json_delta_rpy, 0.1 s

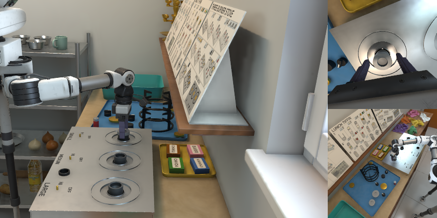R 688 -118 96, 1 -1 -100, -8 -100 1, 76. Base. Camera 767 -1458 667, 5 94 -33, 100 -4 5

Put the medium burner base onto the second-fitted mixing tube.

{"arm": {"position": {"x": -0.2, "y": 1.0, "z": 15.1}}}
